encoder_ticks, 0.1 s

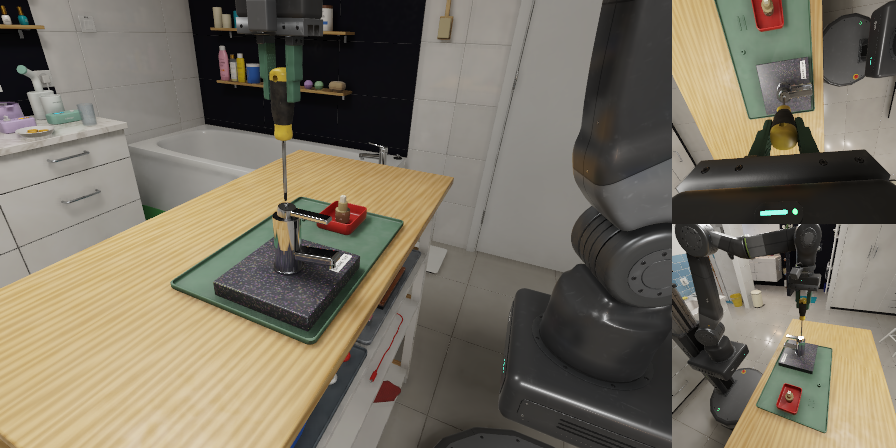R joints -19 25 59 0 96 -68, 559 103 338, 0 0 -100, -100 6 0, 31. Torso joints 424. Base. Camera 240 570 419, 38 -80 -47, -89 -45 3
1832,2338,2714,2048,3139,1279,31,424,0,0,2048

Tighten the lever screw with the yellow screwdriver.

1831,2340,2715,2047,3137,944,22,424,0,0,2048
